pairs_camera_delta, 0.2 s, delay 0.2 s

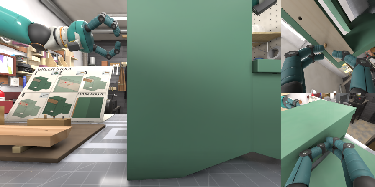R 169 -164 324, -68 47 56, 64 0 77, 0, tips 0 -2 142, 12 2 146, -12 1 146. L -61 -170 360, 100 -2 6, -3 71 70, 17, tips 0 18 129, 12 -17 131, -12 -16 131. Base. Head 25 0. Camera 1080, 0 -100 0

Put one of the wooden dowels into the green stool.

R: position x=-8 y=+0 z=+0 rotation rx=-0.1 ry=-0.2 rz=-0.2 thumb thumb_x=+0 thumb_y=-3 thumb_z=+2 index index_x=+0 index_y=-3 index_z=-1 middle middle_x=+0 middle_y=-2 middle_z=+0 | L: position x=+7 y=+4 z=+12 rotation rx=+0.0 ry=-0.6 rz=+0.4 grip=-1 thumb thumb_x=+0 thumb_y=+0 thumb_z=+0 index index_x=+0 index_y=+0 index_z=+0 middle middle_x=+0 middle_y=+0 middle_z=-1 | base forward=+0 left=+0 turn_left=+0.0 | head pan=-0.1 tilt=+0.0
